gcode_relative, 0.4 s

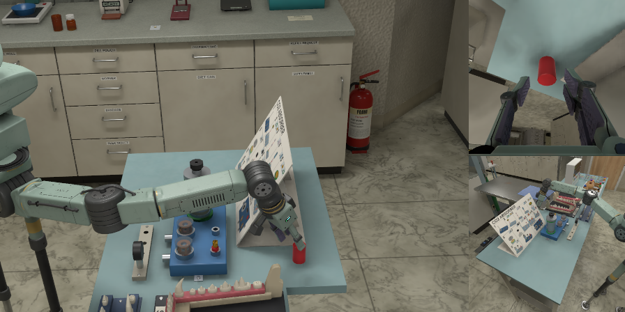R 922 275 87, 18 39 -91, -91 42 0, 52. Base. Camera 1444 -910 1090, -43 75 -50, 87 49 -3

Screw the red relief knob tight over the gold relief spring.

G91 G1 X5.5 Y13.1 Z-31.3
